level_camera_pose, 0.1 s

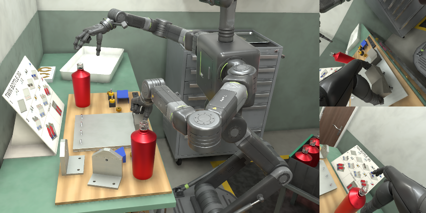R -313 474 1445, -31 91 -28, -69 -42 -59, 96, tips 15 -12 123, 24 104 125, 6 106 126, -10 41 67, -21 39 59. L -46 663 1136, -21 98 -4, 21 0 -98, 87, tips 15 3 125, 23 -101 126, 6 -97 125, -10 -43 55, -22 -42 50. Base. Camera 762, 2 46 89, 100 -5 0
R422618611469591472431458441096t500500500i500500500m500500500r500500500l500500500 L489666534479598496521500402087t500500500i500500500m500500500r500500500l500500500 B500500500

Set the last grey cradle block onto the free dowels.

Ri500502499r500500499 L491669536479598496519500402072t501471501i499513502m500517499r499501501l501500500
